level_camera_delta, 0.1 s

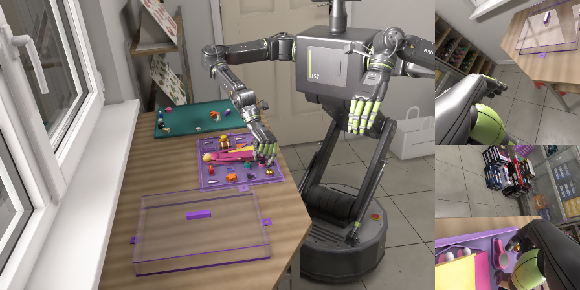R 80 733 1160, -22 95 -21, 72 1 -69, 21, tips 15 22 124, 15 72 125, 7 44 68, -10 40 61, -22 40 55. L 348 521 985, 0 100 0, 65 0 76, 96, tips 15 12 123, 21 -106 124, 4 -106 125, -13 -107 122, -28 -104 102. Base. Camera 762, -5 49 87, 99 11 0

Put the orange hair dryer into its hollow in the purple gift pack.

R499480501500501500501t500500500i500500500m500500505r500500502l501499504 L500500500500500500500 B500500500
